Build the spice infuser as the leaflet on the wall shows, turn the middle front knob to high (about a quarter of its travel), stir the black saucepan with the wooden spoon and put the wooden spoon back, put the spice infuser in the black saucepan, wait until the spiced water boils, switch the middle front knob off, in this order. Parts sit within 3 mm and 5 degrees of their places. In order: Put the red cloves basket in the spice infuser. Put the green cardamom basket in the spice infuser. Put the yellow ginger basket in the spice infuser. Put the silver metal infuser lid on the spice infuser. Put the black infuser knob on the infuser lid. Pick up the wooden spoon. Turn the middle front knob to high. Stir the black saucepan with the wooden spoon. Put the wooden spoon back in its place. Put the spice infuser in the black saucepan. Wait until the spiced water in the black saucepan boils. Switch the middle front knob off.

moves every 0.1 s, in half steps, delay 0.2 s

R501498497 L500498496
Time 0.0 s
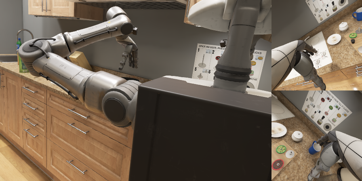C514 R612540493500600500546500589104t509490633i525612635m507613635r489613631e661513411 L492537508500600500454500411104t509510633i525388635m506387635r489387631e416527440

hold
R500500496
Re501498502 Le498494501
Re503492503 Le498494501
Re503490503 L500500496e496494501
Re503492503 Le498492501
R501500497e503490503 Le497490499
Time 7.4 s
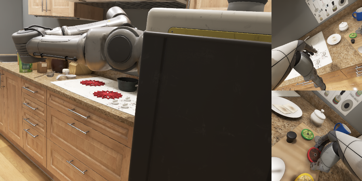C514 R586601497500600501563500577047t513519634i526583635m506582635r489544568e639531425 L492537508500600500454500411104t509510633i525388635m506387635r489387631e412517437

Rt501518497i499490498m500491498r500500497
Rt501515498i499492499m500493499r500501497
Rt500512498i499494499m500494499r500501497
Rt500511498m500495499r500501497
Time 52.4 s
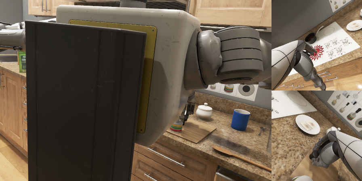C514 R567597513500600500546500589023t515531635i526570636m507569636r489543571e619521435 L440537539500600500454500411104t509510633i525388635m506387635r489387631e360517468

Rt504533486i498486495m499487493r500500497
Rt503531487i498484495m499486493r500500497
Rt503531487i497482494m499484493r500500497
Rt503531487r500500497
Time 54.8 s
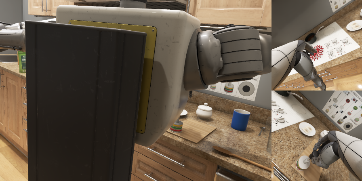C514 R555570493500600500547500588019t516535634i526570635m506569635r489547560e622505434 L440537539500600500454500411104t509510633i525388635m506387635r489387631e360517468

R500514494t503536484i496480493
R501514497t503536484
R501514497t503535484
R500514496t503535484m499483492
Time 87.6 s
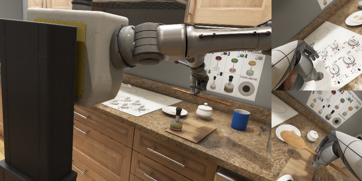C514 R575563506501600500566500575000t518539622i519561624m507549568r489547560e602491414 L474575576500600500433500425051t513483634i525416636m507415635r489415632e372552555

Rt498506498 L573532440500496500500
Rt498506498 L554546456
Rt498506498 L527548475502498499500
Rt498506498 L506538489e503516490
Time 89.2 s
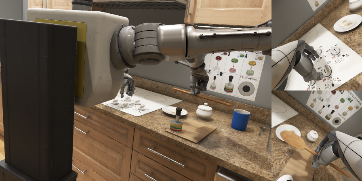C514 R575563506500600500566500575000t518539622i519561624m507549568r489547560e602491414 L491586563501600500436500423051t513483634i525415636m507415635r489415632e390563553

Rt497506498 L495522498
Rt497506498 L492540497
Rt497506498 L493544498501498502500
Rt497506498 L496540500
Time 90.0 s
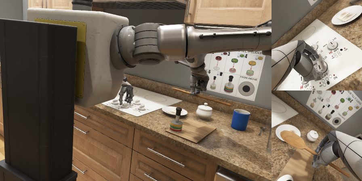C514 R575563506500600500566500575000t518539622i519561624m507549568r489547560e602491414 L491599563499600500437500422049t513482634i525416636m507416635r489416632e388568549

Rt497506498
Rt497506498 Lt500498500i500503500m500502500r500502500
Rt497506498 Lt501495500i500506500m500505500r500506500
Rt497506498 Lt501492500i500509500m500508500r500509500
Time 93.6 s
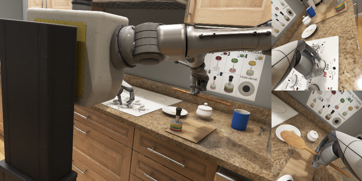C514 R575563506500600500566500575000t518539622i519561624m507549568r489547560e602491414 L490600563500600500400500501024t515471634i526429635m506433633r488435632e377545560

Rt497506498 Lt501483495
Rt497506498 Lt501483495
Rt497506498 L499498498t501483496
Rt497506498 Lt501483496
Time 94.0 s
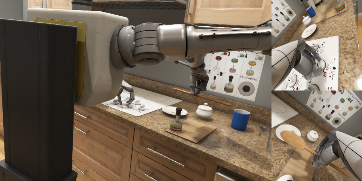C514 R575563506500600500566500575000t518539622i519561624m507549568r489547560e602491414 L490600563500600500400500501024t515471634i526429635m506432633r488435632e377545560

Rt497506498 Lt501484496
Rt497506498 Lt501484495
Rt497506498 Lt501484495
Rt497506498 Lt501491498i499506499m500501500
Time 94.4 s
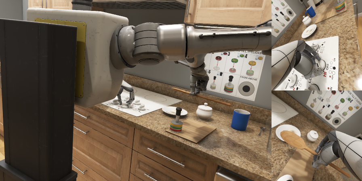C514 R575563506500600500566500575000t518539622i519561624m507549568r489547560e602491414 L490600563500600500400500501024t515471634i526429635m506432633r488435632e377545560

Rt497506498 Lt500499500i500501500m500501500
Rt497506498 Lt500501500i500499500m500499500r500499500
Rt497506498
Rt497506498 Lt500501500i499499500m500498500r500498500
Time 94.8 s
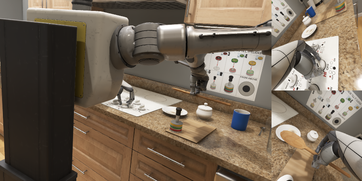C514 R575563506500600500566500575000t518539622i519561624m507549568r489547560e602491414 L490600563500600500400500501026t515472634i527428636m505432633r488434632e377545560

Rt497506498 Li499498500m500497500r500498500
Rt497506498 Lt499504500i499494500m501494501r500495500
Rt497506498 Lt499507500i499490500m501487502r500489500
Rt497506498 Lt499507500i499487500m502483502r500489500
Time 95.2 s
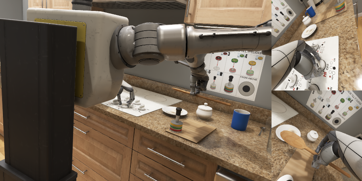C514 R575563506500600500566500575000t518539622i519561624m507549568r489547560e602491414 L490600563500600500400500501029t515474634i527427635m505431633r488431632e377545560

Rt497506498 Li498488500m502482502r500490500
Rt497506498 Li498496500m502489501
Rt497506498 Li499502500m500501500
Rt497506498 Li500504500m500506500
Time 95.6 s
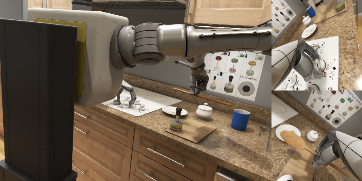C514 R575563506500600500566500575000t518539622i519561624m507549568r489547560e602491414 L490600563500600500400500501052t513481634i525413635m507412635r488418632e377545560

Rt497506498
Rt497506498 Li500502500m500503500
Rt497506498
Rt497506498
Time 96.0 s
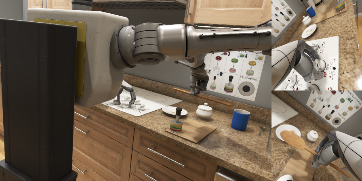C514 R575563506500600500566500575000t518539622i519561624m507549568r489547560e602491414 L490600563500600500400500501047t513481634i525417635m507417635r488418632e377545560

Rt497506498 L496486500t500497500i500503500m500503500r501504500
Rt497506498 L493460503t501495500i500505500m500505500r501506500
Rt497506498 L482436509502498499500m500505500r500506500
Rt497506498 L460422518500496500500t501496500i500499500m500505500
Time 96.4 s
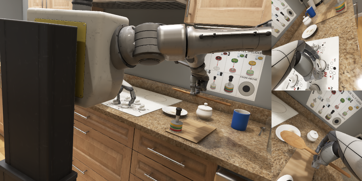C514 R575563506500600500566500575000t518539622i519561624m507549568r489547560e602491414 L489596563500600500400500500042t514478634i525419636m507421635r489421632e376543561

Rt497506498 L438420524500492500500i500501500m500501500
Rt497506498 L423426529500490500500t501488498i499508499m500503499
Rt497506498 L414436533498490501500t500499500i500503500m500501500
Rt497506498 L411444536498488501500t500498500i500501500
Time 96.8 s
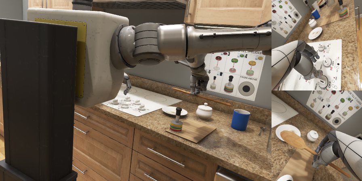C514 R575563506500600500566500575000t518539622i519561624m507549568r489547560e602491414 L478580568500600501400500495032t515472634i525424635m507425635r488425632e365530561

Rt497506498 L409448537500488500500t499504501
Rt497506498 L407450538500488500500
Rt497506498 L407452538498488501500
Rt497506498 L407450538498488501500
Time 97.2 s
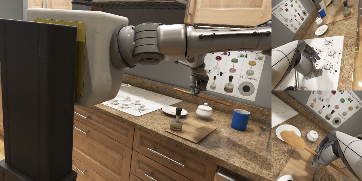C514 R575563506500600500566500575000t518539622i519561624m507549568r489547560e602491414 L459569576501600501401501487031t515472634i525425635m507425635r488425632e347514553

Rt497506498 L409452537501488502500
Rt497506498 L411454536501488502500
R499498498t497506498 L422458532498490501500
Rt497506498 L440468523498492501500
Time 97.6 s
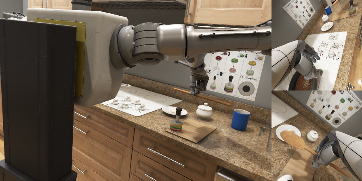C514 R575563506500600500566500575000t518539622i519561624m507549568r489547560e602491414 L439559585501600501403501478032t515473634i525425635m507425635r488425632e335498542

Rt497506498 L463478514
Rt497506498 L485490506501498502500
Rt497506498
Rt497506498
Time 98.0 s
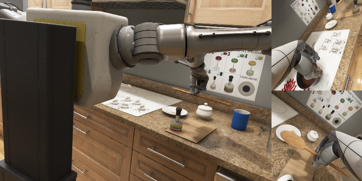C514 R574563506501600500566500575000t518539622i519561624m507549568r489547560e602491414 L430554589501600500403501474032t515473634i525425635m507425635r488425632e332492537

Rt497506498 L499498496
Rt497506498
Rt497506498
R499498496t497506498 L500498496
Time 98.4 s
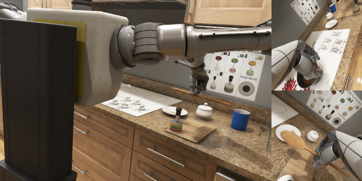C514 R575563506501600500566500575000t518539622i519561624m507549568r489547560e602491414 L430554589500600500403500474032t515473634i525425635m507425635r488425632e332492537

R499498496t497506498
Rt497506498
Rt497506498
Rt497506498
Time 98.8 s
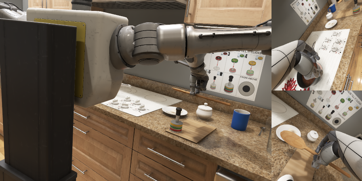C514 R574563506501600500566500575000t518539622i519561624m507549568r489547560e602491414 L431554588500600500403500474032t515473634i525425635m507425635r488425632e332492537

Rt497506498
Rt497506498 B502506508
Rt497506498 B506517523
Rt497506498 B510529540
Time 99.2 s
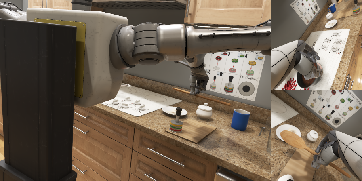C514 R574563507500600500565500576000t518539622i519561624m507549568r489547560e601491416 L429554588500600501404500473032t515473634i525425635m507425635r488425632e330492537

Rt497506498 B512539554
Rt497506498 B514546563
Rt497506498 B514549566
Rt497506498 B514547564
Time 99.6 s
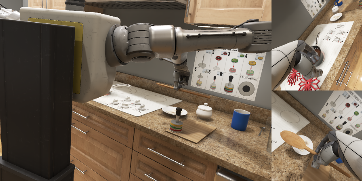C514 R548563538500600500553500585000t518539622i519561624m507549568r489547560e590491452 L393554597500600500409500459032t515473634i525425635m507425635r488425632e304492530

Rt497506498 B512541557
Rt497506498 B510532545
Rt497506498 B507521529
Rt497506498 B503509513
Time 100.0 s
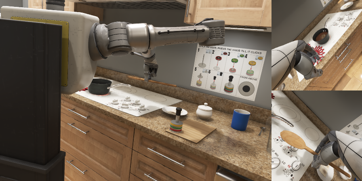C514 R514562567501600500539500592000t518539622i519561624m507549568r489547560e571491487 L351554598500600500417501444032t515473634i525425635m507425635r488425632e275491518

Rt497506498
Rt497506498
Rt497506498
R494496500t497506498
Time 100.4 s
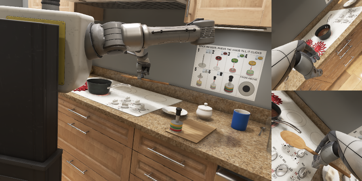C514 R511563569500600500537500593000t518539622i519561624m507549568r489547560e568491492 L348554597500600501418500442032t515473634i525425635m507425635r488425632e272492516

Rt497506498
Rt497506498
Rt497506498
Rt497506498
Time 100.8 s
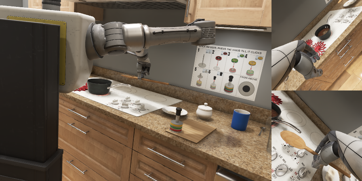C514 R510563570501600500536500593000t518539622i519561624m507549568r489547560e568491492 L347554598500600500418500442032t515473634i525425635m507425635r488425632e272492516

Rt497506498
R496498501499498498500t497506498
R481494518501494491500t497506498
R464490535500490483500t497506498
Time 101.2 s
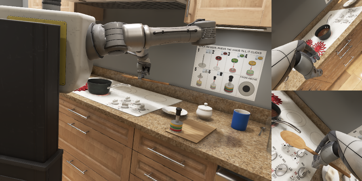C514 R510563570501600500536500593000t518539622i519561624m507549568r489547560e567491493 L347554598500600500418500442032t515473634i525425635m507425635r488425632e272492516

R451488551499486475500t497506498
R442486561499482470500t497506498
R437484565501480468500t497506498
R439484564501480468500t497506498
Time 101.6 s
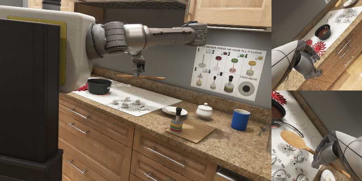C514 R502561580517598500526495596000t518539622i519561624m507549568r489547560e560493511 L347554598500600500418500442032t515473634i525425635m507425635r488425632e272492516

R440484561501480468500t497506498
R440484561503480469500t497506498
R438486562503480469500t497506498
R439486564501480468500t497506498
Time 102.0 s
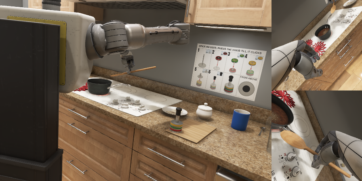C514 R489557595540592504510491599000t518539622i519561624m507549568r489547560e545493531 L347554598500600500418500442032t515473634i525425635m507425635r488425632e272492516

R441486563501480468500t497506498
R443486563501480470500t497506498
R443486563501480470500t497506498
R443488563501480470500t497506498
